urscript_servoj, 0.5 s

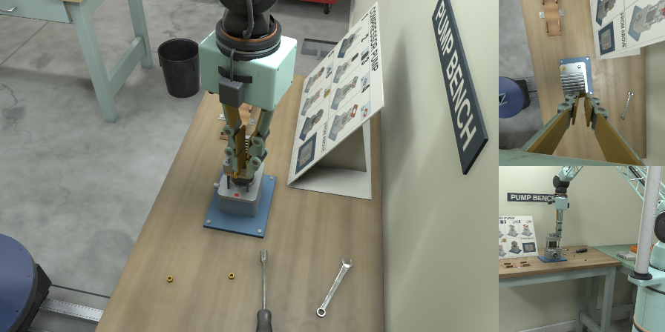R joints -8 48 81 0 50 112, 929 124 187, 0 0 -100, 97 -25 0, 15. Torso joints 164. Base. Camera 1027 -374 725, -12 67 -74, 98 20 2
servoj([-0.1385, 0.8442, 1.4186, -0.0039, 0.8762, 1.9628])
rq_move(234)
set_torso([0.164])
set_base([0.000, 0.000, 0.0000])

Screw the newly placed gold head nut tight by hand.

servoj([-0.1386, 0.8571, 1.3882, -0.0027, 0.8963, 1.1711])
set_base([0.000, 0.000, 0.0002])
